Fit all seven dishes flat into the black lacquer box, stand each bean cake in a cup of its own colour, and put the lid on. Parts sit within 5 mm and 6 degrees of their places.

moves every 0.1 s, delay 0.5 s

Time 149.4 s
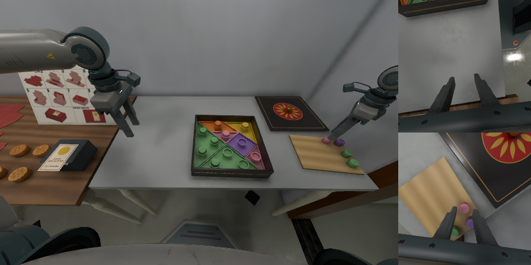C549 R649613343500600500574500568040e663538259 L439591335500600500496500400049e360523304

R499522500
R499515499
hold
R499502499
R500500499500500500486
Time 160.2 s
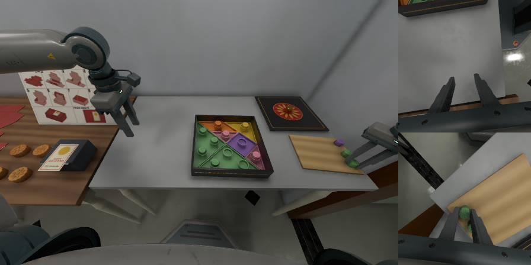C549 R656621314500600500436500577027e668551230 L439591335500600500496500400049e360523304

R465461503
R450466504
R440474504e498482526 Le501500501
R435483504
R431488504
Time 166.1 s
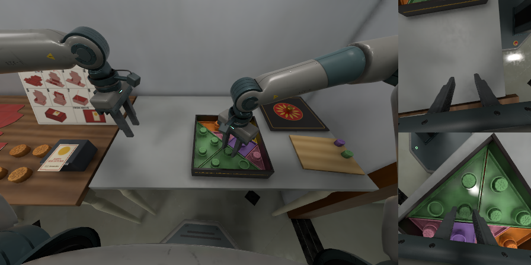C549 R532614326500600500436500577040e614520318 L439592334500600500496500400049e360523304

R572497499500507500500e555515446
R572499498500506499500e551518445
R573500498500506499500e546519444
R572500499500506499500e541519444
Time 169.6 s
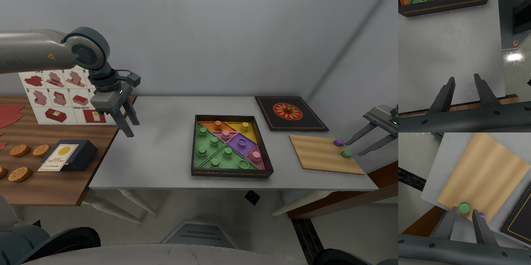C549 R658612326500600500471500596040e667546241 L439591335500600500496500400049e360523304

R500521498
R500515499e499499502
Re499496502
R499502499
R499500499500500500486
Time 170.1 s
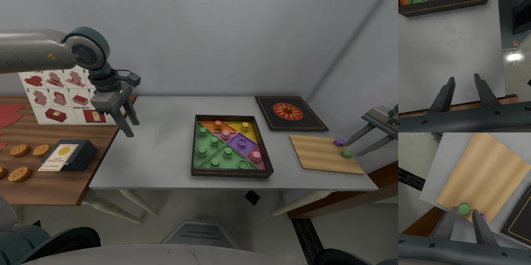C549 R658616325500600500471500596040e667546241 L439591335500600500496500400049e360523304

R499499499
hold
hold
hold
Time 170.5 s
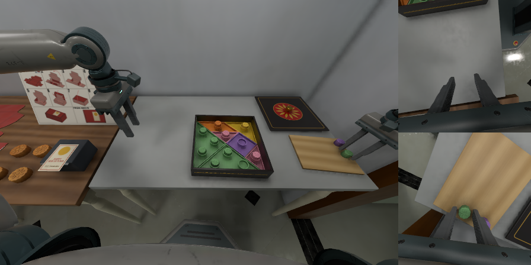C549 R658621325500600500471500596040e667546241 L439591335500600500496500400049e360523304

hold
R497488499
R493476499500499500500
R480465498501496500500
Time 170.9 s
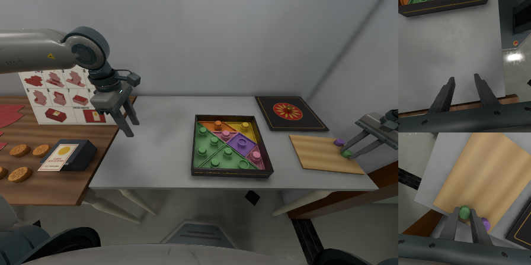C549 R658621325500600500471500596027e667546241 L439591335500600500496500400049e360523304

R465461495500493500500
R450466493500490500500
R440474492500488500500
R434483491500486500500
R431489490500486500500
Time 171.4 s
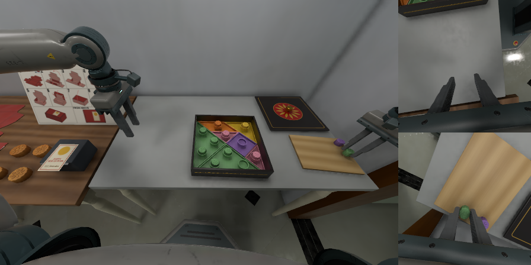C549 R656615325500600500470500595026e667545241 L439591335500600500496500400049e360523304

R429494490499486500500e495484525
R428497490499486501500e493482530
R428498490499485501500e490480536
R428499490500485501500e488481539
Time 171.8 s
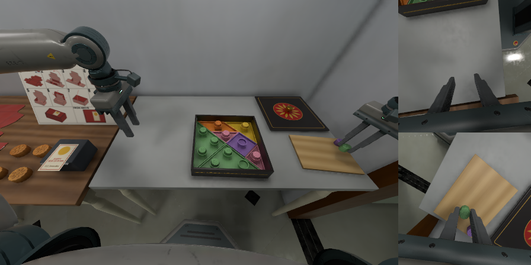C549 R642607324500600501460500592026e667544242 L439591335500600500496500400049e360523304

R428500490500486501500e486478542
R428500490500486501500
R428500490500486501500
R428500490499485501500
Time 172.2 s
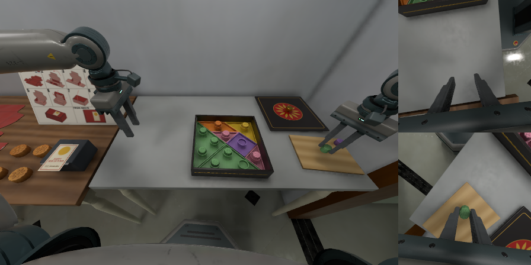C549 R617605321501600500445500583026e665538251 L439591335500600500496500400049e360523304

R428500490499485501500e467476560
R428500490499486501500e463476561
R428499490500486501500e456476562
R428500490500486501500e451479562
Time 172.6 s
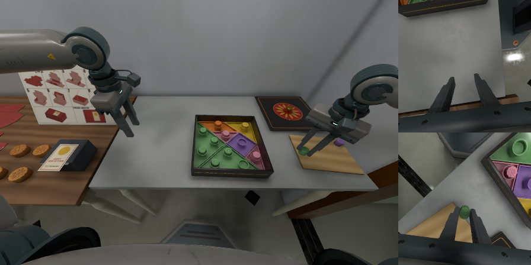C549 R597605319501600501434500575026e661533261 L439591335500600500496500400049e360523304

R430501490500486501500e448482560
R435501490499487501500e446485555
R446502492499489502500e455490543
R460503494500492502500
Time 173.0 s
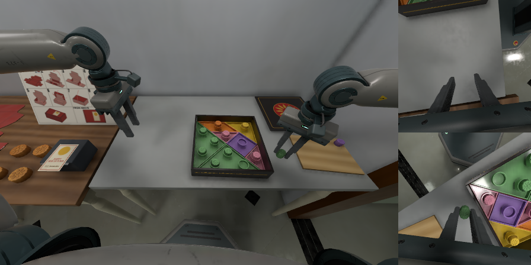C549 R574605316501600500423501563026e652525280 L439591335500600500496500400049e360523304

R476502496500495501500
R488501497
hold
R499500499500500501500
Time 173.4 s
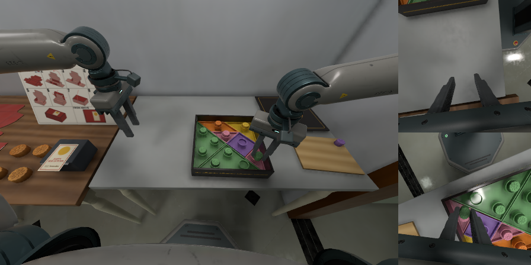C549 R551605313501600500413501550026e632517303 L439591335500600500496500400049e360523304

hold
hold
R500508499
R500517499
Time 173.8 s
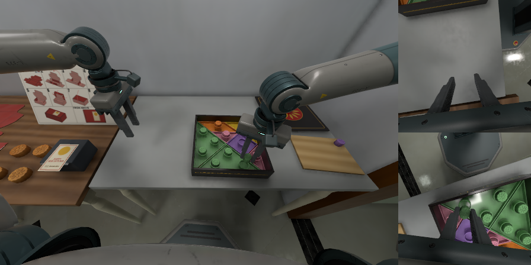C549 R545606312501600500411501546026e626516308 L439592335500600500496500400049e360523304

R500523499
R500524499
R500520499
R500516498
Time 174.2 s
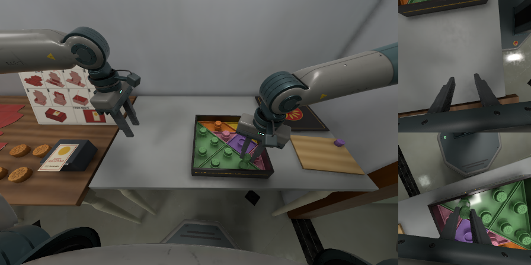C549 R545606312500600500411500546026e626516308 L439592335500600500496500400049e360523304

R500510498
hold
hold
hold
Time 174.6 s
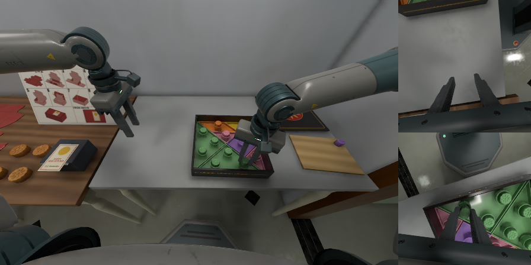C549 R544613312500600500411500546026e626521310 L439592335500600500496500400049e360523304

hold
hold
hold
R502500499
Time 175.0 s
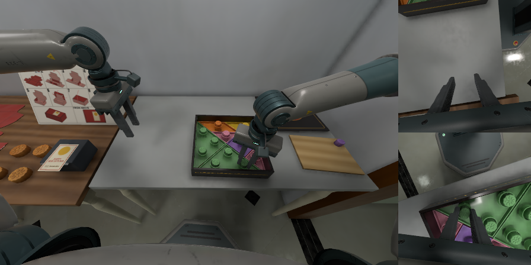C549 R544617312500600500411500546026e625524311 L439592335500600500496500400049e360523304

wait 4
R500500499500500500513
hold
hold
hold
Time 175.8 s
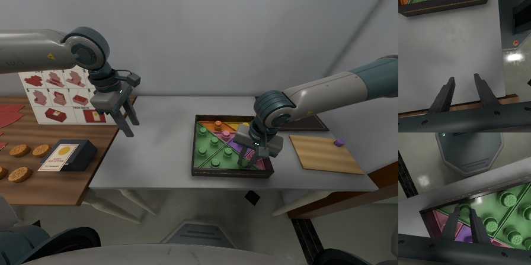C549 R545617312500600500411500546026e626524311 L439592335500600500496500400049e360523304

R502493500e500494497
R505481500500501500500e504486491
R515470503500503500500e516481479
R530463506500506500500e532483465
R547466510500509500500e545491452
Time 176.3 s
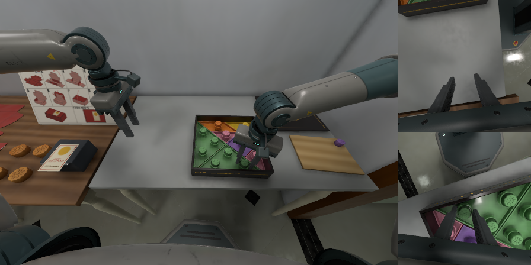C549 R545617312500600500411500546039e626524311 L439592335500600500496500400049e360523304

R561476513500512500500e552502444
R568487515500513500500
R571494516500514500500
R573497517500514499500
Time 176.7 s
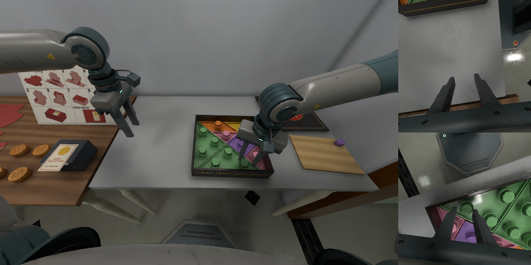C549 R547611313500600500412500548039e628521308 L439592334500600500496500400049e360523304

R573499517500514499500e535521448
R573500517500515499500e529520452
R573500517500515499500e524519456
R574500517500515499500e520519460
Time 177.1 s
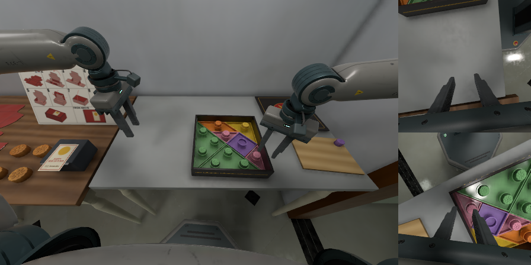C549 R569603318499600500420499560039e647522287 L439591335500600500496500400049e360523304

R574500517500514499500e516518465
R574500517501514499500e512515470
R573499517501514498500
R573499517501514498500
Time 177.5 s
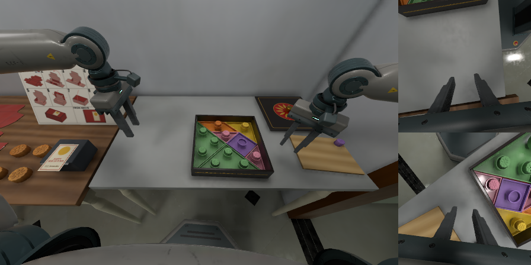C549 R589603323499600500429499571039e656527273 L439591335500600500496500400049e360523304

R573499517500515498500
R573501517500515499500
R573502517500515499500
R572507517500514498500e500502501
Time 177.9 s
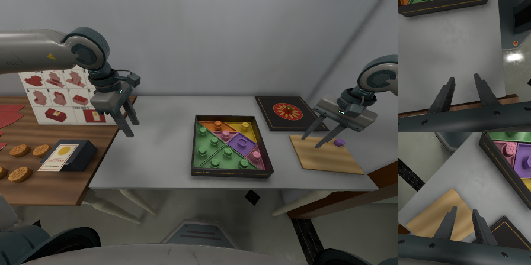C549 R616603329498600500443499582039e663534258 L439591335500600500496500400049e360523304

R568512517500513498500
R557518514501511498500
R541523510501508498500
R524521506
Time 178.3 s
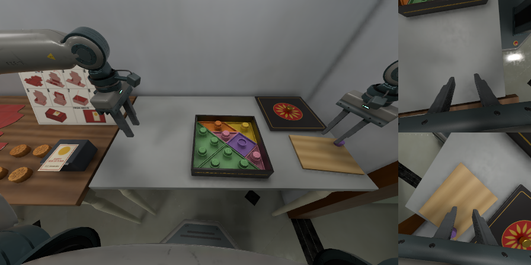C549 R636603334498600500455500590039e664537254 L439591335500600500496500400049e360523304

R511514503
hold
hold
hold
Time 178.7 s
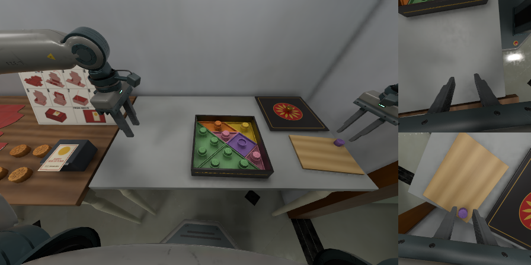C549 R657608339499600500468500595039e664539254 L439591335500600500496500400049e360523304

hold
hold
hold
R498498499
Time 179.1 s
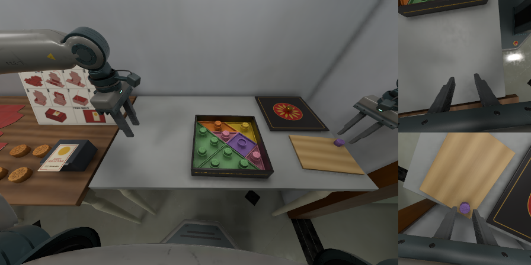C549 R661613340500600500471500596039e664540255 L439591335500600500496500400049e360523304

hold
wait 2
R499507499
R499516499
R499522499
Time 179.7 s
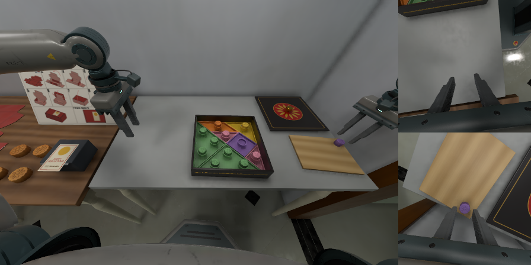C549 R661613340500600500471500596039e664540255 L439591335500600500496500400049e360523304

R499522499
R499514499
R499507500
hold
R499499499500501500487
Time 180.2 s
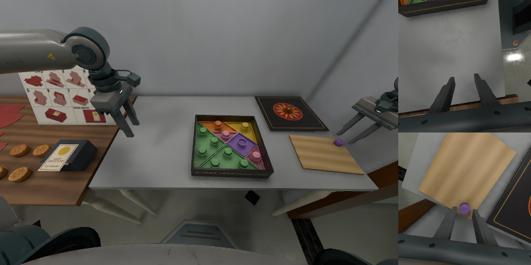C549 R661615340500600500471500596039e664541255 L439591335500600500496500400049e360523304

R499499499
hold
hold
hold
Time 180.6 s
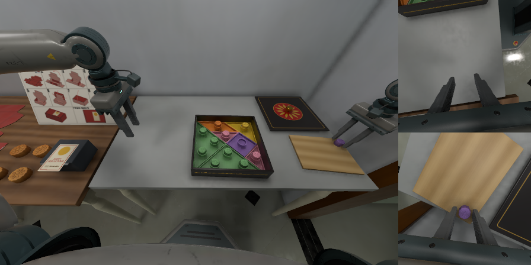C549 R661621340500600500471500596039e664542255 L439591335500600500496500400049e360523304

hold
R497487499
R492474499
R477463499e498487503
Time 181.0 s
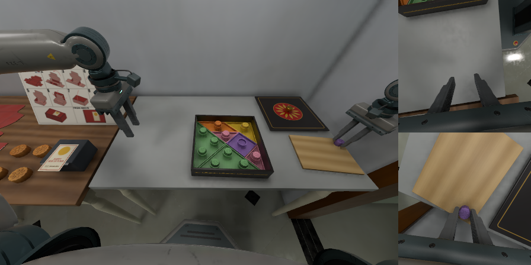C549 R661621340500600500472500596027e664542256 L439591335500600500496500400049e360523304

R460460499e497484505
R444466499
R434474498
R429484498
R426491497e491487523
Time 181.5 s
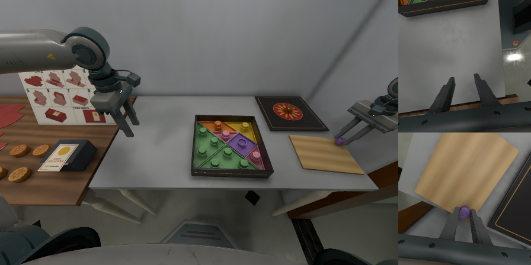C549 R659616340500600500472500596027e664542255 L439591335500600500496500400049e360523304

R425496497e489486527
R424498497e486484532
R425498498e484485535
R425499498e481484539
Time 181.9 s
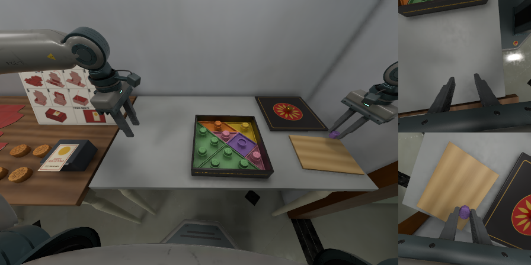C549 R639606340501600500472500596027e663536258 L439592335500600500496500400049e360523304

R425499498e478483541
R424499498
R424500497
R424500497
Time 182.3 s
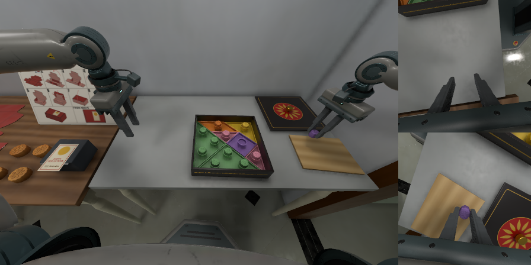C549 R618605340501600500472500596027e660533265 L439591335500600500496500400049e360523304

R425500497e462485549
R425499498e458484549
R426500498e455484548
R429501498e453488546
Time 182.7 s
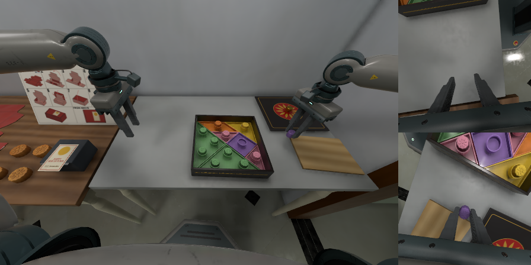C549 R591605340501600500472500596027e651526281 L439591335500600500496500400049e360523304

R440502498e458492539
R454502498e466495529
R472501498
R486501498
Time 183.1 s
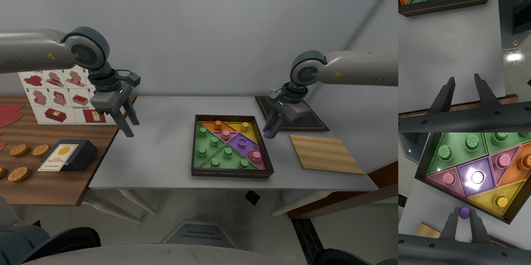C549 R570605340501600500472500596027e642522293 L439591335500600500496500400049e360523304

hold
hold
hold
R500499499
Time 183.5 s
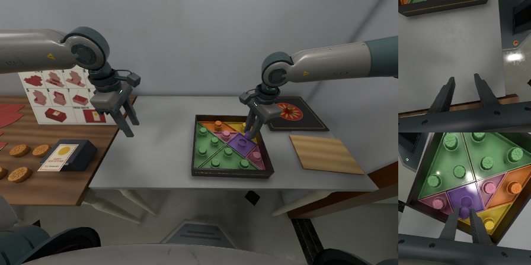C549 R551606339501600500472500596027e627518308 L439591334500600500496500400049e360523304

hold
R501499499
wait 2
R501508499
R501517499
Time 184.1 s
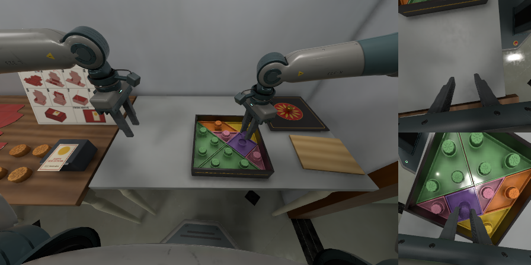C549 R549606339500600500472500596027e626518308 L439591334500600500496500400049e360523304

R501523499
R500524499
R500521499
R500516499
R500510499
hold
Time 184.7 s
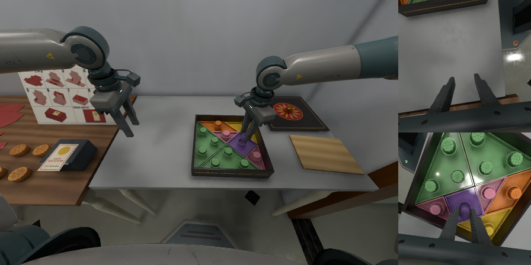C549 R550610339500600500472500596027e626520309 L439591334500600500496500400049e360523304

hold
hold
hold
R501499499500501500513
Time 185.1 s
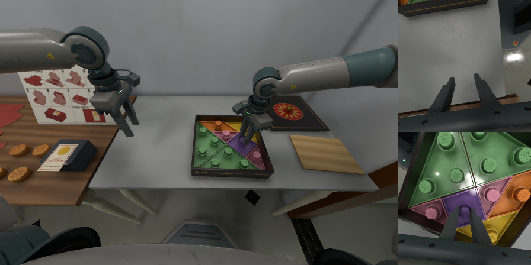C549 R550616339500600500472500596027e626523311 L439591334500600500496500400049e360523304

hold
hold
hold
R502494501
R506484504500499500500
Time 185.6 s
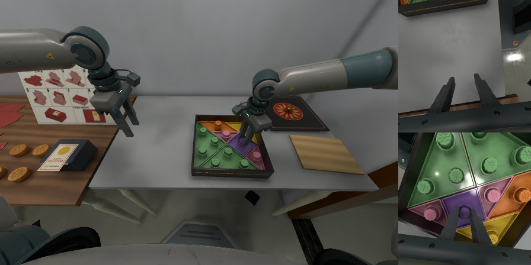C549 R550617339500600500472500596036e626524311 L439591334500600500496500400049e360523304

R517476512e509489489
R531473523
R544476532500500500510
R552482538
R556489541
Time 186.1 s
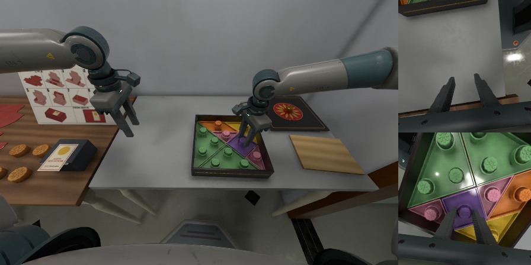C549 R550616339500600500472500596040e626524311 L439591334500600500496500400049e360523304

R557494542e515508488
R558497542e512508491
R558498543e508509495
R559499543e505509498
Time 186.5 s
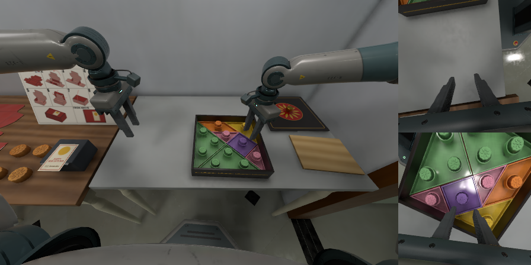C549 R560608347500600500472500596050e632522305 L439591335500600500496500400049e360523304

R558499543
R558499543
R558499543
R558500543
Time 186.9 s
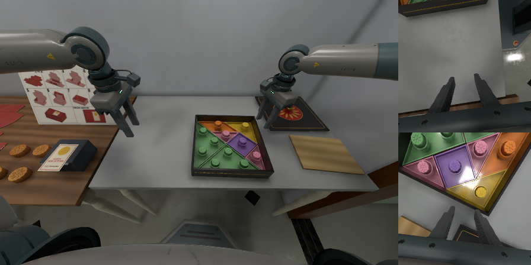C549 R578606361499600499472501596050e637525301 L439591334500600500496500400049e360523304

R558500544
R557502543
R556504542
R549508537
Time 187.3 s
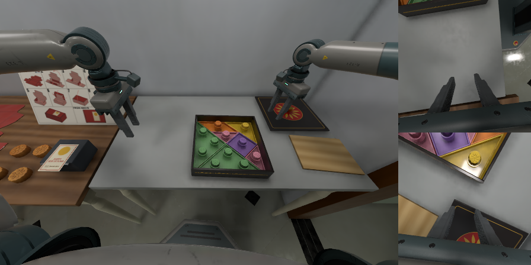C549 R597606375499600499472501596050e637528301 L439592334500600500496500400049e360523304

R538511528
R525511519
hold
hold
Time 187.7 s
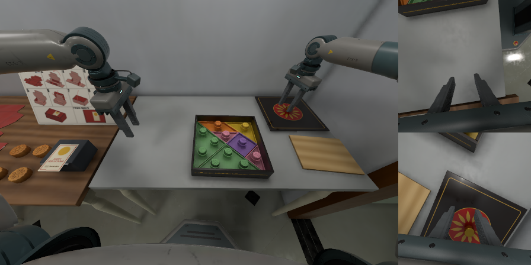C549 R613606388499600499472501596050e634531305 L439592334500600500496500400049e360523304

hold
hold
hold
hold
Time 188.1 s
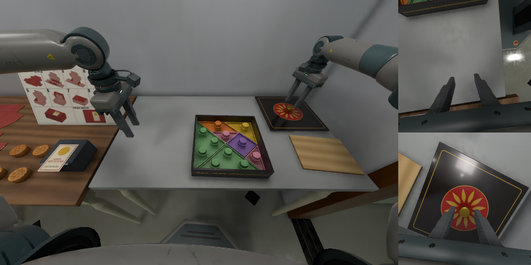C549 R627609398499600499472501596050e627536313 L439592334500600500496500400049e360523303

R501507498
R502515497
R502521497
R501522498
